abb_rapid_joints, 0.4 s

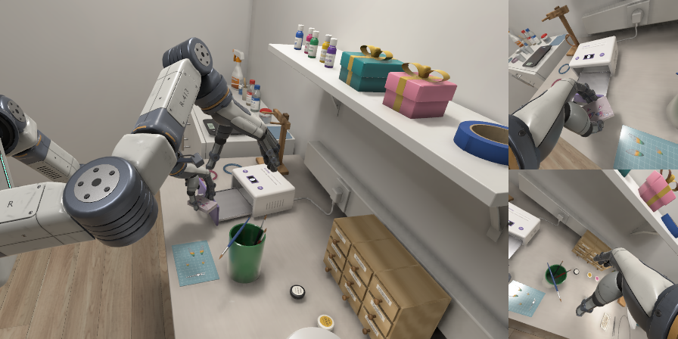R joints 105 18 -72 81 67 -97 58, 526 -26 359, 0 0 -100, 100 0 0, 96, tips 15 -12 123, 21 106 124, 4 106 125, -13 107 122, -28 104 102. L joints 25 22 -18 113 1 -101 65, 494 211 105, 16 -16 -97, -71 -70 0, 42, tips 14 -19 124, 24 -76 125, 7 -76 125, -10 -42 56, -22 -42 51. Torso joints 521. Camera 352 -606 689, 29 82 -49, 96 -28 10
T_ROB_R: MoveAbsJ [104.9,18.1,-72.1,80.7,67.4,-96.5,58.1], vmax, fine, tool0;
T_ROB_R: g_MoveTo 96.0;
T_ROB_R: Set_thumb [14.9,-12.0,123.1];
T_ROB_R: Set_index [21.1,105.6,124.2];
T_ROB_R: Set_middle [3.9,106.3,125.3];
T_ROB_R: Set_ring [-12.6,106.7,121.6];
T_ROB_R: Set_little [-28.2,104.3,102.2];
T_ROB_L: MoveAbsJ [24.7,21.8,-17.6,112.6,1.1,-101.2,65.2], vmax, fine, tool0;
T_ROB_L: g_MoveTo 42.1;
T_ROB_L: Set_thumb [14.5,-18.7,124.4];
T_ROB_L: Set_index [24.1,-75.5,125.4];
T_ROB_L: Set_middle [6.7,-76.2,125.1];
T_ROB_L: Set_ring [-10.4,-42.3,56.0];
T_ROB_L: Set_little [-22.2,-42.4,50.9];
Set_torso [520.7];

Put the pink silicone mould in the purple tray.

T_ROB_L: MoveAbsJ [33.5,23.0,-13.4,94.9,1.8,-93.9,63.0], vmax, fine, tool0;
T_ROB_L: g_MoveTo 27.7;
T_ROB_L: Set_thumb [16.1,-32.5,122.3];
T_ROB_L: Set_index [22.5,-67.4,124.1];
T_ROB_L: Set_middle [6.4,-70.7,123.9];
T_ROB_L: Set_ring [-10.4,-43.2,56.0];
T_ROB_L: Set_little [-21.8,-42.4,50.7];
